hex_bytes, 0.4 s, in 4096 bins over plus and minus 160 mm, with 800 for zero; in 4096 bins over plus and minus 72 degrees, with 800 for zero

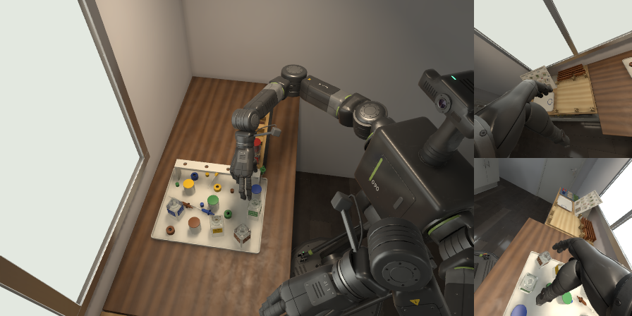R 49 912 599, 18 98 -8, -28 -2 -96, 96, tips 15 -12 123, 24 105 124, 6 106 125, -10 40 66, -22 39 59. L 104 595 139, 1 100 0, 96 0 28, 96, tips 15 12 123, 21 -106 124, 4 -106 125, -13 -107 122, -28 -104 102. Base. Camera 1154, 0 79 61, 100 0 0

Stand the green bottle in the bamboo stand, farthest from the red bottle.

8AC7B47FF81A84E7E9000800800800800800800800800800800800800800800800800800800800800800000800800800800800800800800800800800800800800800800800800
